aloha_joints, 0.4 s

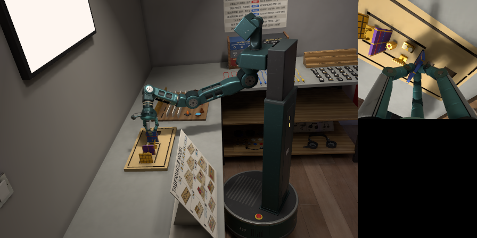R joints -39 68 49 47 -102 118, 481 450 94, -6 10 -99, 47 -87 -12, 3, tips 0 -14 153, 7 4 152, -6 4 152. Torso joints 484. Base. Camera -585 1521 992, 54 -69 -48, -82 -57 -11
[-0.683, 1.191, 0.862, 0.820, -1.774, 2.051, 0.02, 0.000, -0.014, 0.153, 0.007, 0.004, 0.152, -0.006, 0.004, 0.152, 0.484, 0.000, 0.000, 0.000]

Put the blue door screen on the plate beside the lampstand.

[-0.681, 1.180, 0.872, 0.829, -1.774, 2.043, 0.00, 0.000, -0.004, 0.148, -0.003, -0.002, 0.146, 0.006, -0.003, 0.145, 0.484, 0.000, 0.000, 0.000]
